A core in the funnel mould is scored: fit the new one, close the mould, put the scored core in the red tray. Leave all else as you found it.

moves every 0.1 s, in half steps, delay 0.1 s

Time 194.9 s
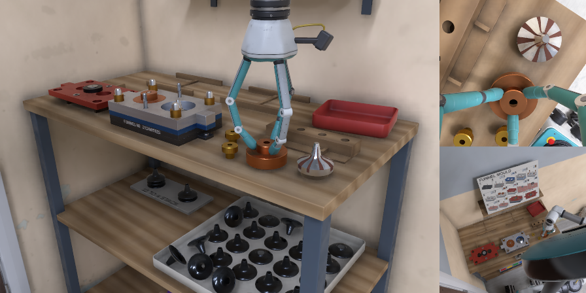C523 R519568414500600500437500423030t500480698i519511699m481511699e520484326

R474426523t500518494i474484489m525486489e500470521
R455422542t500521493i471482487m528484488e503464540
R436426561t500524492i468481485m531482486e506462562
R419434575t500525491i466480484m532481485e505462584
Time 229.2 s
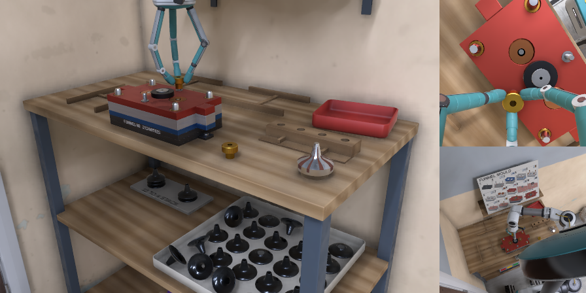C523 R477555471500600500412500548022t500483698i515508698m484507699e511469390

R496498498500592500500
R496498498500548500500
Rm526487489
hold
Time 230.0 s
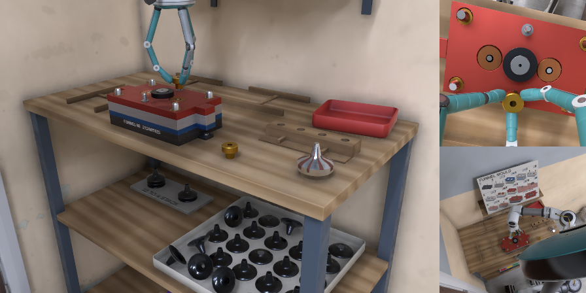C523 R477555471500600500444500583022t500483698i514509698m483507699e510468390

R497498501500398500500t500499500i501500500m499501500
R497496501500374500500t500499500i502501500m499502500e505516498
R497496501500366500500t500499500i502501500m499502500
R496496503500364500500t500497500i503502500m498502500
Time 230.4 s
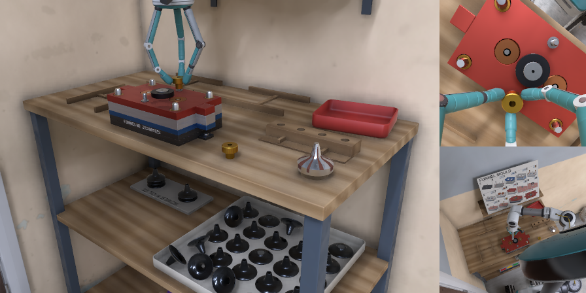C523 R477555471500600500407500538027t500481699i516510699m481509699e511470390

R496498500500364500500t500497500
R497496501501364498500
R498498499501362498500t500498500i502500500m499502500
R496498500501362498500
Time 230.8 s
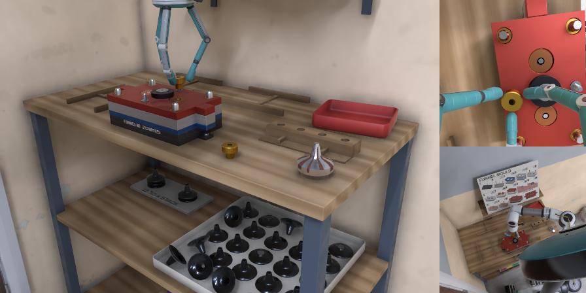C523 R477554471500600500409500458033t500478699i519512699m479510700e512474390

R496498500500362500500t500498501i502500501e504512497
R497498501500364500500
R498498499500364500500i501501501m500501500
R498498499500364500500
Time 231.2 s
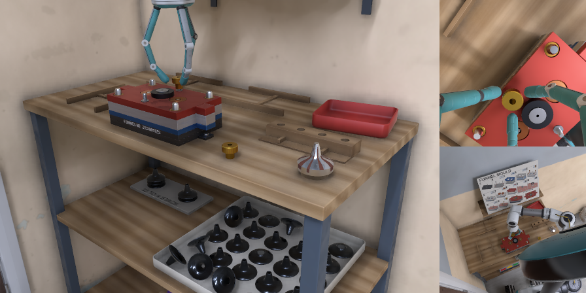C523 R477554471500600500469500405037t500475700i521512700m478512700e512476390

R497498501500362500500
R497498501500362500500
R497498501500362500500
R497498501500364500500
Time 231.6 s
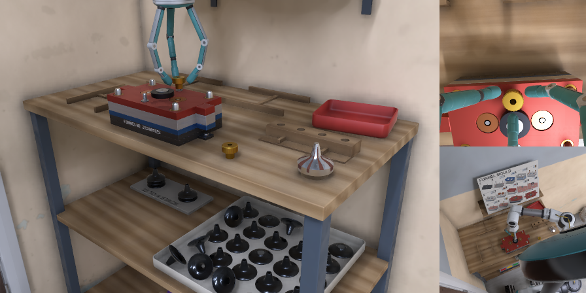C523 R477554471500600500549500413037t500475700i522513700m478513700e513479390

R498498499500364500500e503510499
R496498498500364500500
R498498499502362501500
R497498501502362501500
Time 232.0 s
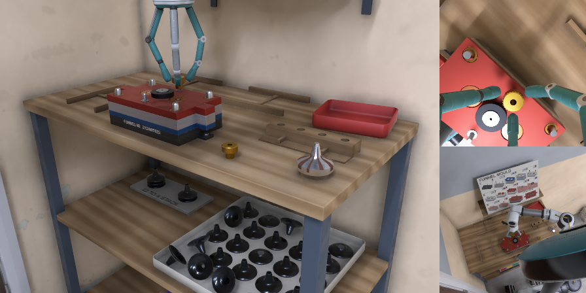C523 R477554471500600500597500476037t500475700i522513700m478513700e513481390

R497498501500364500500
R497498501501364498500e501504498
R496498500500370500500
R496498498500408500500
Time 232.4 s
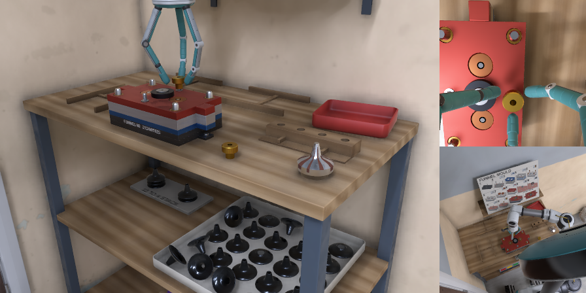C523 R477554471500600500584500555037t500475700i522513700m478513700e513482390

R496498498500452500500
R497498501
hold
hold
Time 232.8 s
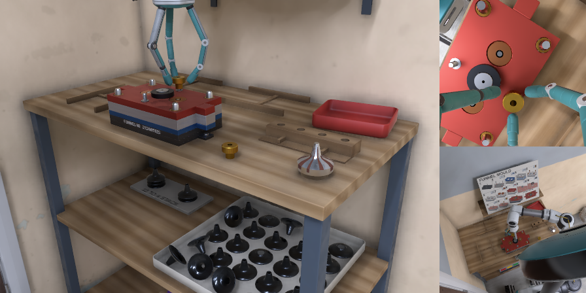C523 R477554471499600500563500578037t500475700i522513700m478513700e513482390

Rt500503500i497498500m502498500
Rt500505500i495497500m507496500
Rt500505500i495497500m504497500
Rt500505500i495497500m505497500
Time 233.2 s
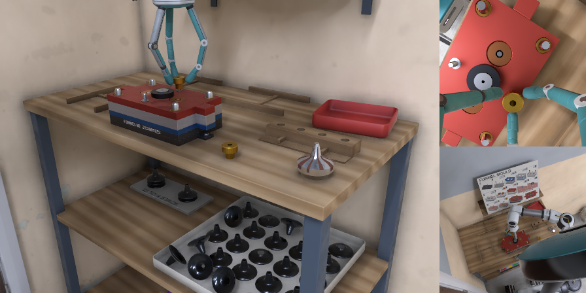C523 R477554471499600500563500577028t500480700i517510700m482510700e513482390

Rt500501499i499499499m502499499
Rt500506498i492495497m509495497
Rt500511496i486491494m516491494
Rt500514496i481489493m520489493
R498498499500508500500m519489493
R498496499500542500500i483490494m518489493
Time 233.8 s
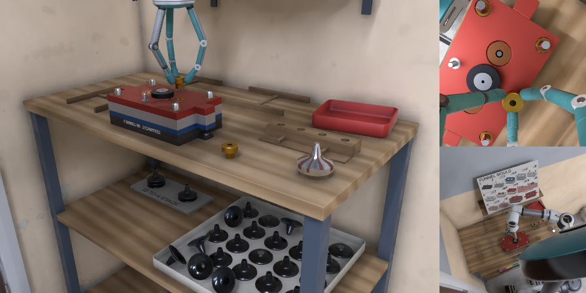C523 R477554471500600500563500577022t500483699i515509699m484509699e513482390

R498496499500584500500
R496498500498614499500i482491493
R496498500498626499500
R496498500500628500500
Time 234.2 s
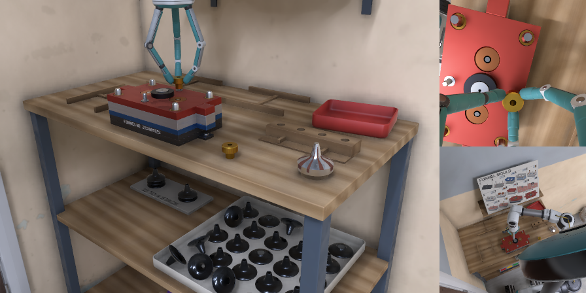C523 R477554471500600500592500539022t500483699i516508699m485510699e513482390

R498496499500630500500e501488494
R498496499500630500500t500512496i481492493m517487493
R497498501500630500500
R496498500500628500500t500514495i478491492m518486492
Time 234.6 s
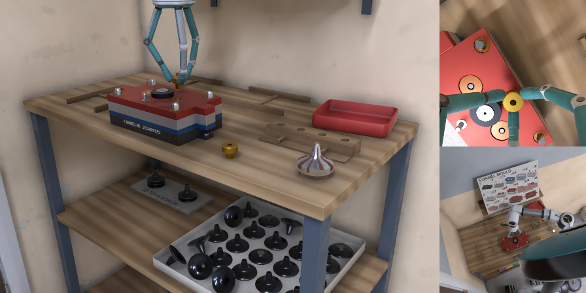C523 R477554471499600500593500463022t500483699i516508699m485510699e513480390

R496498498500628500500t500512496i481492493m516487493
R496498498498630499500
R496496498498630499500t500514496i479491492m519486492e497486501
R496496500500630500500t500517494i476490490m521485490
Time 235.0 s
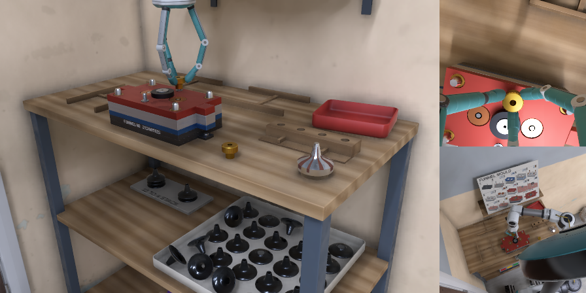C523 R477555471500600500540500408022t500483699i515508699m485509699e513478390

R496496500500628500500t500519493i474488489m524483489
R496498500500628500500
R496496500500628500500
R496496500500630500500
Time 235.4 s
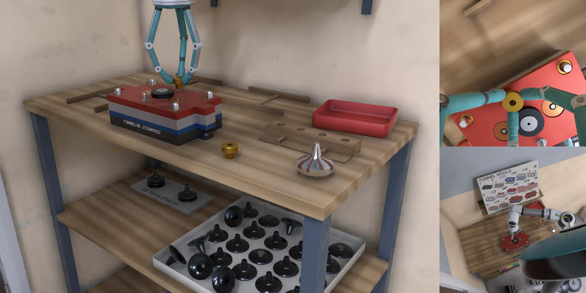C523 R477555471500600500465500406022t500483698i515508699m485509699e512476390

R496496500500630500500e496482498
R496496500500630500500
R496496500498630499500
R496498500498630499500t500512497i482493494m516487493
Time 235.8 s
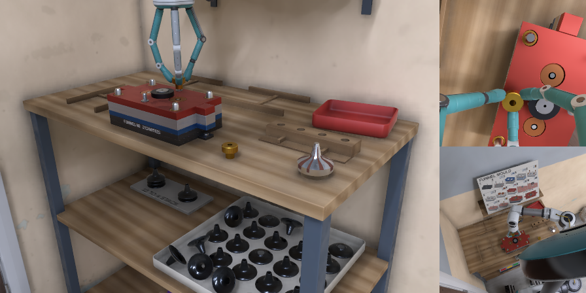C523 R477555471500600500409500458022t500483698i515508699m485509699e512473389

R496496500500628500500t500513496i481493493m518487492
R496496500500628500500
R497498501500628500500t500513496i482494494m516488493e496482498
R497498501500630500500m517488493
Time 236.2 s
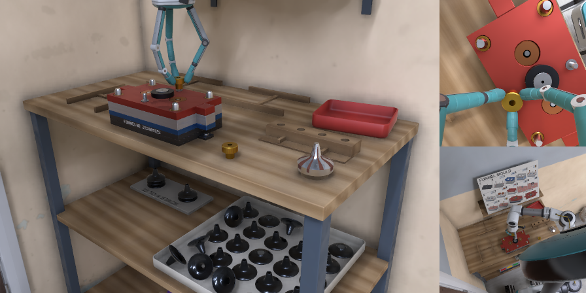C523 R477555471500600500406500533022t500482699i514508699m484508699e511470390

R497496501500622500500
R497496501500586500500
R497498501500546500500
hold
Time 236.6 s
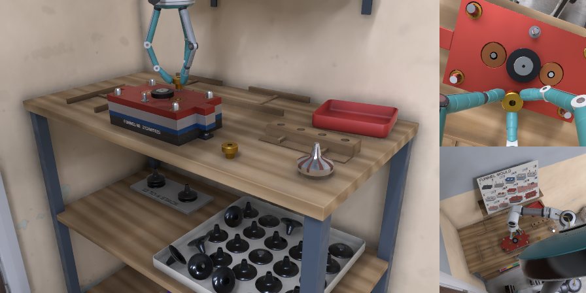C523 R477555471500600500444500583022t500482699i514509699m484508699e510468390

hold
hold
R498496499500488500500t500510497i487494496m513491495
R497496501500470500500t500503499i496498499m505497499
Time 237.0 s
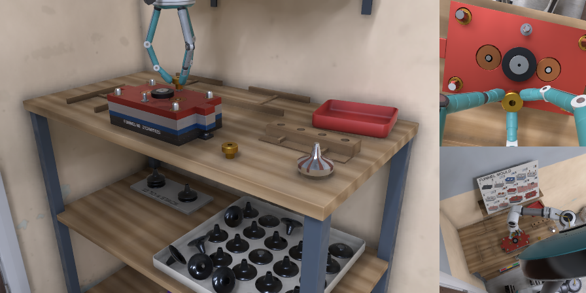C523 R477555471500600500447500585022t500482699i514509699m484508699e510468390

R497498501500434500500t500499500i501500500m500501500
R497498501500400500500t500499500i501500500m499501500
R497498501500376500500t500499500i502501500
R498498499500368500500t500498500i502501500m498501500
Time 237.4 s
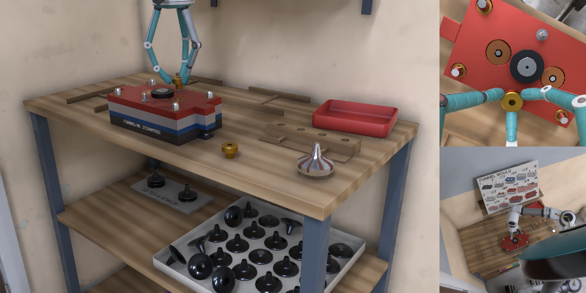C523 R477555471500600500417500556026t500480699i516510699m482509700e511470390

R497498501500364500500t500495500i505502500m496503500e505518498
R496498498501364498500t500495500
R496498500501364498500t500497500
R496498498500364500500i502501500m499501500
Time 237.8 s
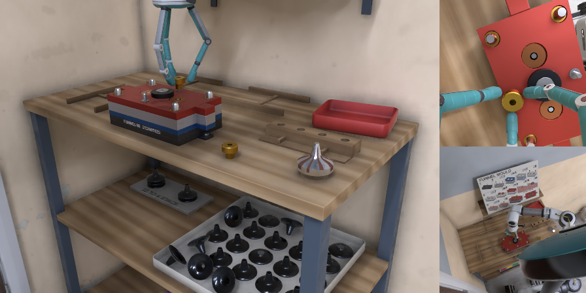C523 R477554471500600500402500478036t500475699i521512699m478512700e512473390

R497498501500364500500m500501500
R497498501500364500500
R496498500501364498500e504512497
R498498499500364500500
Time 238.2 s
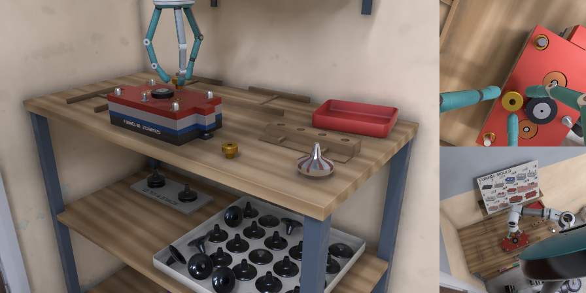C523 R477555471500600500449500414038t500475699i522513699m478513700e512476390

R498498499500364500500
R498498499500364500500
R497498501500364500500
R497498501500364500500
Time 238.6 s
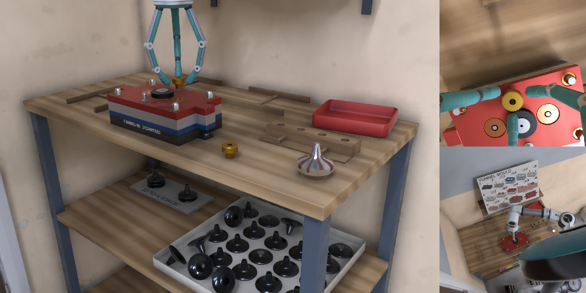C523 R477555471500600500528500404038t500475699i522513699m478513700e513479390

R496498500500366500500e502512501
R496498500502366501500
R496498498502364501500
R498498499500364500500
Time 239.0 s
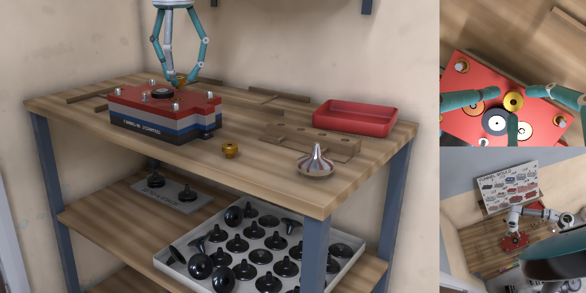C523 R477555471500600500589500454038t500475699i522513699m478513700e513481390

R498498499500364500500
R497498501500364500500e501506498
R497498501500364500500
R497498501500372500500
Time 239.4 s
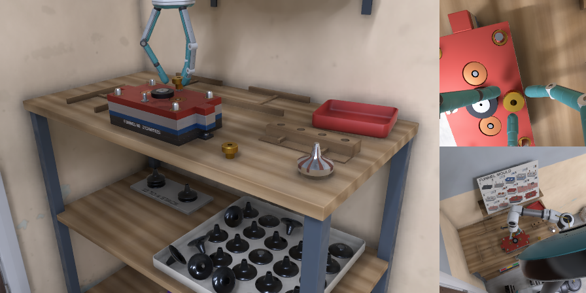C523 R477555471499600500594501533038t500475699i522513699m478513700e513482390

R497498501500410500500
R497498501500452500500
hold
hold
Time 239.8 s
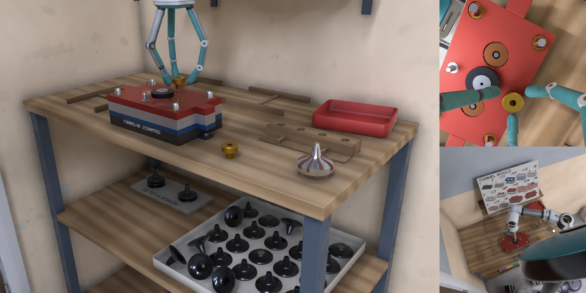C523 R477555471499600500567501574038t500475699i522513699m478513700e513483390

hold
Rt500502501i498498500m503498500
Rt500507501i493496500m505497500
Rt500510500i491495500
Rt500506500i496498500m505497500
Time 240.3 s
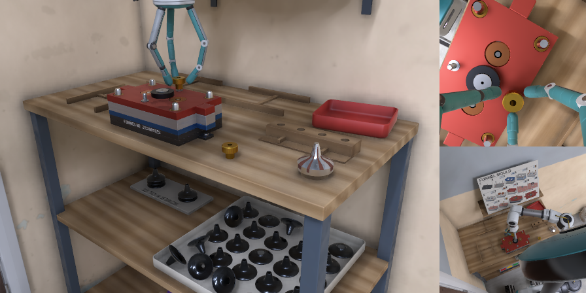C523 R477555471499600500566501575029t500480700i518510700m482510700e513483390

Rt500501500i500500499m505497500
Rt500508497i490494496m510494496
Rt500515495i482489493m517490493
Rt500516494i480489493m518490492
R497498501500508500500
R497498501500546500500t500514495
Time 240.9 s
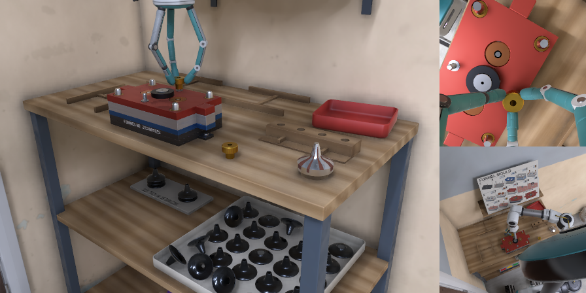C523 R477555471499600500566501575022t500484699i515509699m484509699e513483390

R497498501500590500500m518490493
R497496501501624498500
R497496501501636498500e500490500
R498498499500638500500t500515495i480489492m519489492
